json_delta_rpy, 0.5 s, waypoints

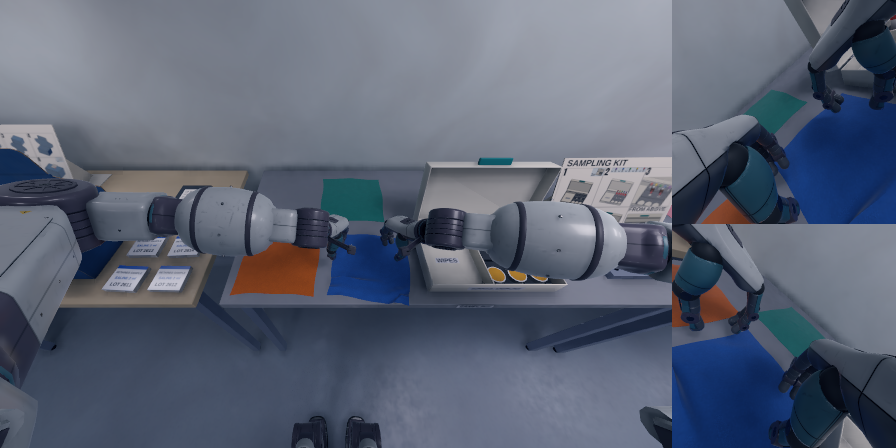R 544 -186 57, -1 0 -100, 94 35 -1, 44, tips 21 26 153, 30 90 155, 6 90 155. L 547 -2 60, -1 0 -100, -94 34 1, 44, tips 22 -25 153, 30 -90 155, 5 -90 154. Base. Head 0 50. Camera 134 0 672, 64 0 -77, 0 -100 0

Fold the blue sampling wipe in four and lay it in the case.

{"right": {"position": {"x": 55.0, "y": 0.0, "z": 0.3}, "rotation": {"roll": 0.0, "pitch": -0.3, "yaw": 0.0}, "thumb": {"thumb_x": -0.3, "thumb_y": 0.1, "thumb_z": 0.5}, "index": {"index_x": 0.5, "index_y": -0.4, "index_z": 0.0}, "middle": {"middle_x": 0.0, "middle_y": 0.1, "middle_z": 0.0}}, "left": {"position": {"x": 55.1, "y": 3.6, "z": 0.3}, "rotation": {"roll": -0.2, "pitch": -0.2, "yaw": 0.1}, "thumb": {"thumb_x": 0.0, "thumb_y": -0.1, "thumb_z": 0.0}, "index": {"index_x": 0.0, "index_y": -0.1, "index_z": 0.0}, "middle": {"middle_x": 0.0, "middle_y": -0.1, "middle_z": 0.0}}, "base": {"forward": 0.0, "left": 0.1, "turn_left": 0.0}, "head": {"pan": -0.1, "tilt": 0.0}}
